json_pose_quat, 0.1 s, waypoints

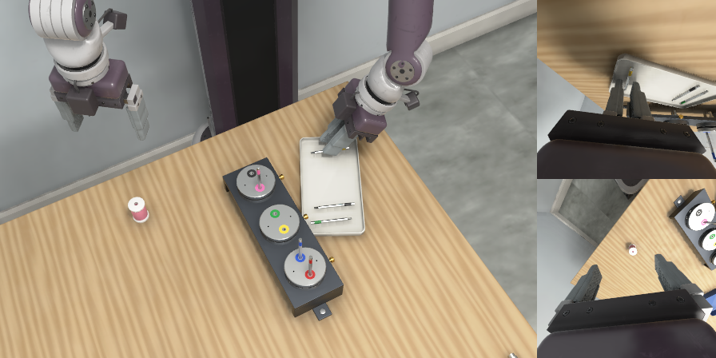R 360 -320 213, 0 0 -100, 44 90 0, 94. L 369 35 28, -7 -50 -86, 99 -14 0, 16. Camera 1004 -222 983, -53 11 -84, 27 96 -4
{"right": {"position": [0.360, -0.320, 0.213], "rotation": [0.000, 0.228, 0.974, 0.002], "gripper": 0.094}, "left": {"position": [0.369, 0.035, 0.028], "rotation": [0.170, 0.728, 0.634, -0.196], "gripper": 0.016}}

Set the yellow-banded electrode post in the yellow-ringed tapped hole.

{"right": {"position": [0.359, -0.320, 0.213]}, "left": {"position": [0.369, 0.035, 0.022], "rotation": [0.170, 0.724, 0.639, -0.197]}}
